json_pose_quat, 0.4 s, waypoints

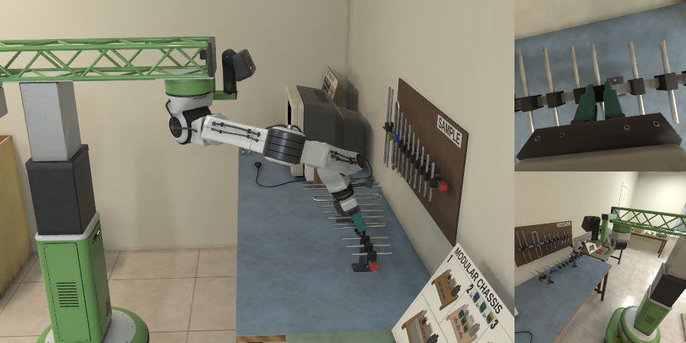R 863 -7 135, 46 1 -89, 3 -100 0, 17. Base. Camera 540 -1680 978, -1 93 -36, 100 0 -2
{"arm": {"position": [0.863, -0.007, 0.135], "rotation": [0.002, -0.971, -0.014, -0.237], "gripper": 0.017}, "base": [0.000, 0.000, 0.000]}

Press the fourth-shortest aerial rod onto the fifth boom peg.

{"arm": {"position": [0.865, -0.020, 0.137], "rotation": [0.001, -0.974, -0.014, -0.225], "gripper": 0.008}}
